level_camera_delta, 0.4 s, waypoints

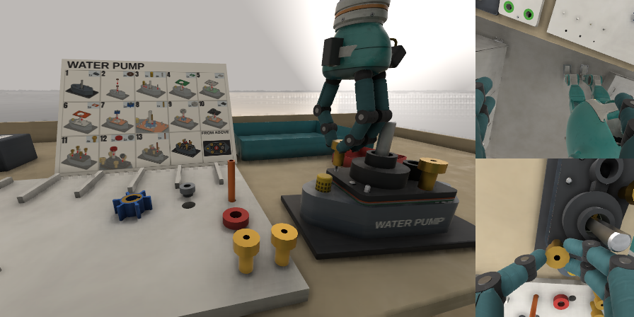R 156 69 300, 0 100 0, 33 0 -94, 16, tips 0 -16 145, 12 17 146, -12 16 146. L -355 -211 -18, 0 100 0, 88 0 48, 126, tips 0 75 145, 12 -74 147, -12 -74 147. Base. Head -29 18. Camera 187, 0 31 95, 100 0 0

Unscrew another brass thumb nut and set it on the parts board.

R500487500500500500485t500515494i500488496m500490497 L500500500 B500500500 E501499
